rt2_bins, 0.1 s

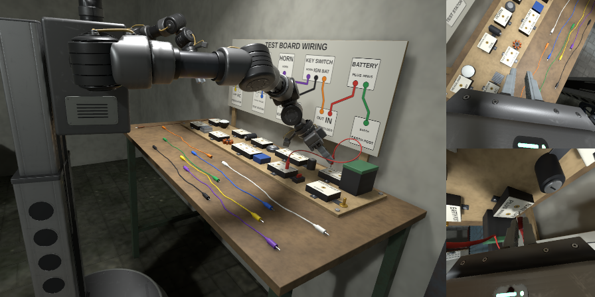R 788 -206 82, 61 -38 -70, 54 84 0, 11. L 469 345 278, 25 -46 -85, -87 -50 1, 20. Base. Camera 102 -934 415, 34 88 -33, 94 -34 6

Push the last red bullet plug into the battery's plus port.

0 128 128 126 126 128 127 255 128 128 128 128 128 128 210 128 128 128
